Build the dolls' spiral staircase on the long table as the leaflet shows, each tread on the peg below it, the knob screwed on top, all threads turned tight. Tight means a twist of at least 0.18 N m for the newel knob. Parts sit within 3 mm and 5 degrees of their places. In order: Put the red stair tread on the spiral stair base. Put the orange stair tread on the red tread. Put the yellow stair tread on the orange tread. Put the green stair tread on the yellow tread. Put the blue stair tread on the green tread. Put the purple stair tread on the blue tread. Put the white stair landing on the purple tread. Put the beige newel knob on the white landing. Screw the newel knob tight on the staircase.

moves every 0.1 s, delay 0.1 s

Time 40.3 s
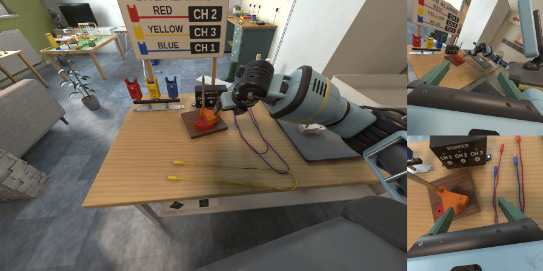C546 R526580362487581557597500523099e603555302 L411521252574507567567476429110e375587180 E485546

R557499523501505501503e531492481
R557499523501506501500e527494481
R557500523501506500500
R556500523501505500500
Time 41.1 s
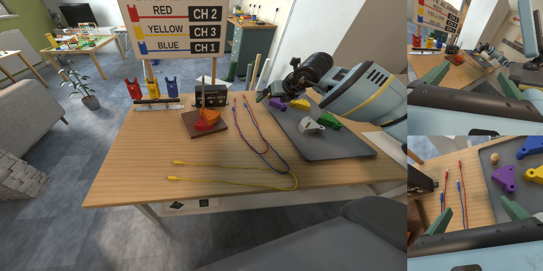C546 R576580382496580560600500507110e623551288 L411521252574507567567476430110e375586180 E485546

R556504523502505500500e505495496
R557505523501506500500
R555505523501506500500
R552506522501505500500
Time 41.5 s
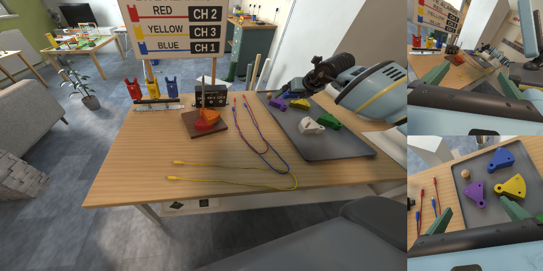C546 R601581392501579562600500499110e625550286 L411521252574507567567476430110e375586180 E485546

R549506520501505500500
R537504515
R523503510501502499500
R511501505
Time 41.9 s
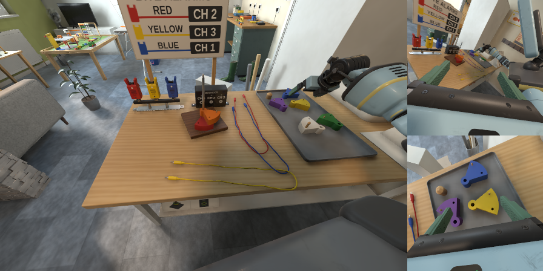C546 R622584400504578562600500492110e621550289 L411521252574507567567476430110e375586180 E485546

R503500502501501500500
hold
hold
R500505502
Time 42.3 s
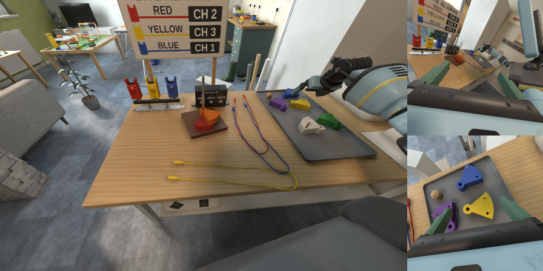C546 R624584402505578563600500491110e620550290 L411521252574507567567476430110e375586180 E485546

R501511504
R502519506
R502524506
R501525504500501500500
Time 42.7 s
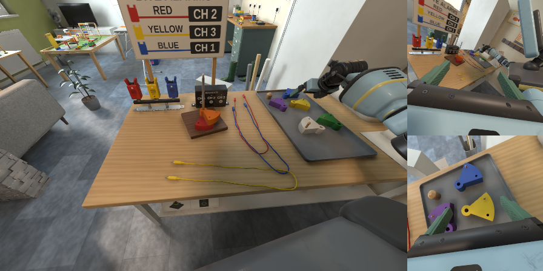C546 R625589403505578563600500491110e618552292 L411521252574507567567476430110e375586180 E485546

R500522503
R501517501
R501512500
R500505500
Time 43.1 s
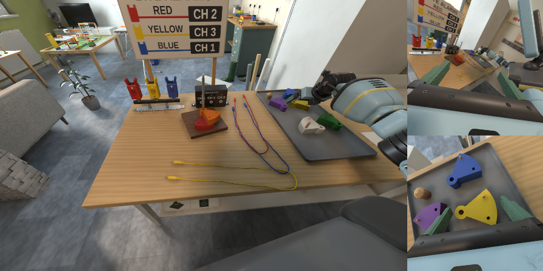C546 R625598404506578563600500490110e616555293 L411521252574507567567476430110e375586180 E485546

hold
hold
R500500500500500500460
R500500500500500500460
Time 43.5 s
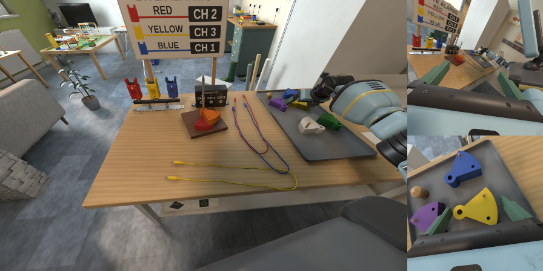C546 R625600404506578563600500490110e616556293 L411521252574507567567476430110e375586180 E485546

R500500500500500500460
R500500500500500500460
R500500500500500500490
R500500500500500500490
R500500500500500500490
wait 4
R500493500
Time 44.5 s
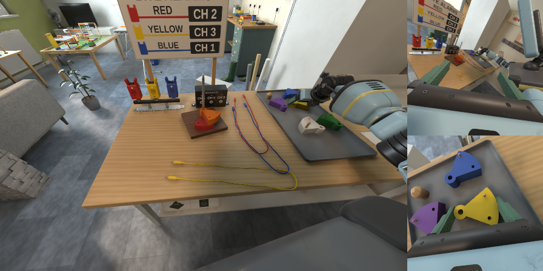C546 R625600405506577563600500490089e616556293 L411521252574507567567476430110e375586180 E485546

R500484500
R499472499
R495463499
R485462497500499500500
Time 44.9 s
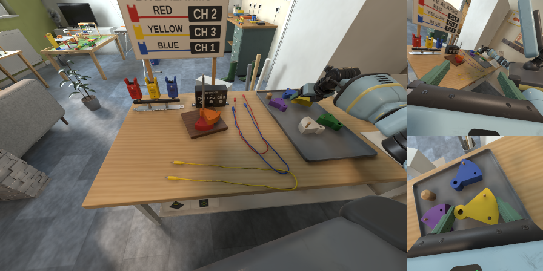C546 R625591404506577563600500490089e617553293 L411521252574507567567476430110e375586180 E485546

R473466494
R459472491499498499500
R449477490
R444479489500498500500
